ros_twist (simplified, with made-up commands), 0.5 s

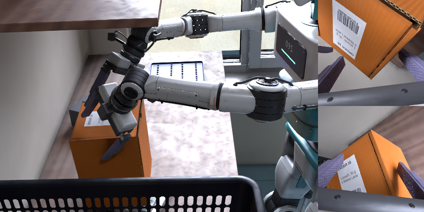R 703 -51 294, 57 19 -80, -58 -58 -56, 127. L 733 90 293, 44 -42 -79, -29 77 -57, 127. Base. Camera 693 1160 1045, -11 -84 -54, -98 17 -6

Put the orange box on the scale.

right_twist: {linear: {x: -0.001, y: -0.008, z: -0.022}, angular: {x: 0.00, y: 0.00, z: 0.00}}
right_gripper: {position: 0.126}
left_twist: {linear: {x: 0.004, y: 0.010, z: -0.023}, angular: {x: 0.00, y: 0.01, z: -0.01}}
left_gripper: {position: 0.126}
cmd_vel: {linear: {x: 0.000, y: 0.000}, angular: {z: 0.000}}
